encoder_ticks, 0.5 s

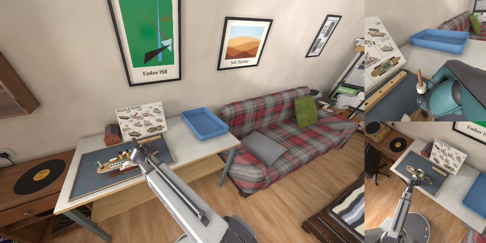R joints -26 88 46 -48 -62 125, 693 172 151, 62 22 -75, 32 -95 -1, 0, tips 16 43 122, 16 62 122, 6 34 78, -8 30 70, -18 31 62. Torso joints 635. Base. Camera 37 143 812, 77 -26 -58, -32 -95 0
1755,3044,46,1500,1345,3474,0,16,43,122,16,62,122,6,34,78,-8,30,70,-18,31,62,635,0,0,2048

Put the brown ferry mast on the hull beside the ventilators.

1754,3033,47,1496,1352,3485,0,16,49,120,16,58,122,7,33,77,-8,30,68,-17,31,63,635,0,0,2048
